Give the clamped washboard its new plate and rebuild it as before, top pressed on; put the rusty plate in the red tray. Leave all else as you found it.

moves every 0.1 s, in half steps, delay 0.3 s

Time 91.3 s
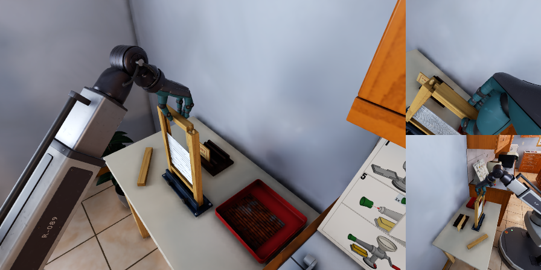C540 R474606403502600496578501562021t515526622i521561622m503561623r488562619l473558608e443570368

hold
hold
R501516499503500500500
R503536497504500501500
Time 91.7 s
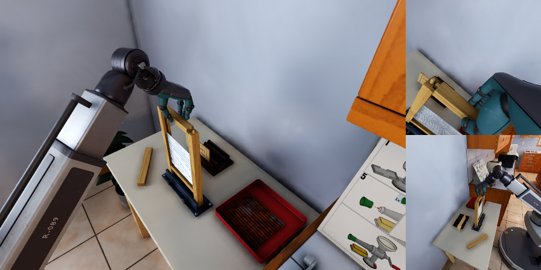C540 R475607403501600497578501562021t515526622i520562622m504562623r488562619l473558608e443571367

R504558498
R503572500501500501500
R500578500
R501572499
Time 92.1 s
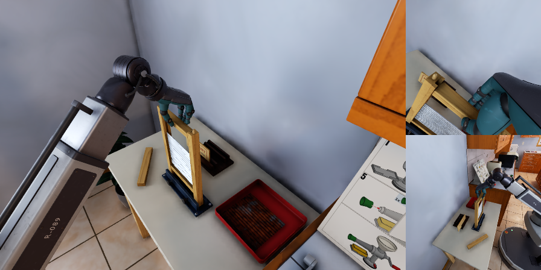C540 R475611402501600499578500562021t515526622i520562622m504562623r488562619l473558608e443575366

R503554500
R503534500
R500514500
hold
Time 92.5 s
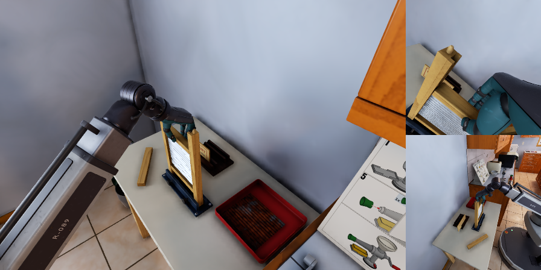C540 R475629402500600499578500563021t515526622i520562622m504562623r488562619l473558608e443589365

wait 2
Rt500513496i500493498m501494498r500499500
R503500500t500501500i500501500m500501500r500501500
Rt500499500l500501500
Rr500501500
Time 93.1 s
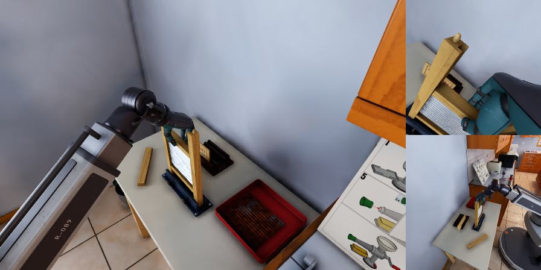C540 R475631402500600500578500563021t515526622i520562622m504562623r488562619l473558608e442593364

Rt500500499i500501500m500501500r500501500l500502500
R501496501t500499500r500502500l500502500
R501482501t500496500i500505500m500505500r500505500l500505500
R504470504t500494499i500508500m500510499r500510500l500508500
R512464517496498496500t500496499i501508500r500509500l499514500
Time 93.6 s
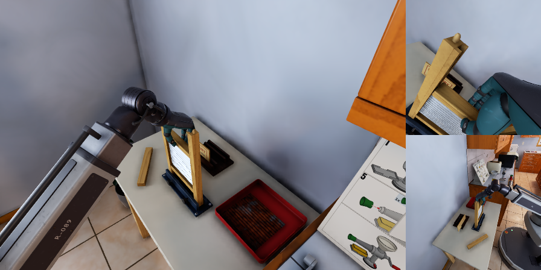C540 R475631402500600500578500562025t516524622i520564623m504564623r488563619l473559608e442593364

R519468532490498493500t500499500l500511500
R530480559486500489500t500501500m500502500
R539490578481500485500i500501500l500504500
R538506594481500485500t500501500
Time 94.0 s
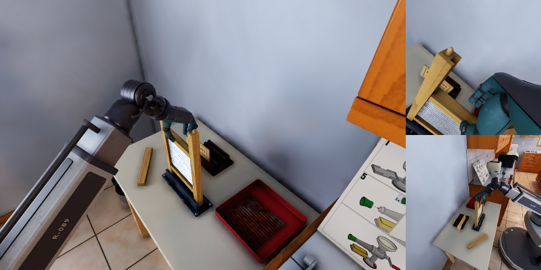C540 R475627403501600499578500563036t515520622i520570623m504571623r488571620l473565608e443588367

R532520600483500483500
R516536599484500485500
R501552592486500486500
R486568581488500489500
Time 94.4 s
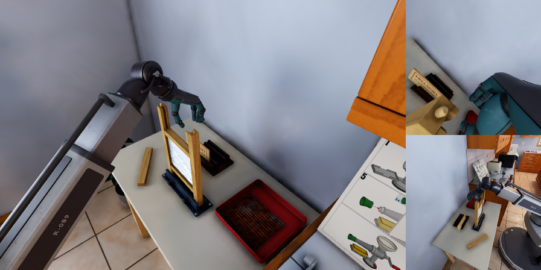C540 R482623416510599487578501563039t515520622i521573623m504574623r488574619l473575608e447584387

R478578567490500490500
R483588556490500490500
R494596547491500492500
R505594532494498494500
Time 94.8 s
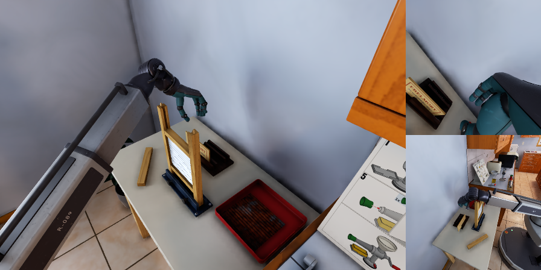C540 R484632437520595475578500563039t515521622i521574623m504574623r488575619l473576607e444594411

R513590521496498496500
R512568511
R506546506500500500500
R504522501
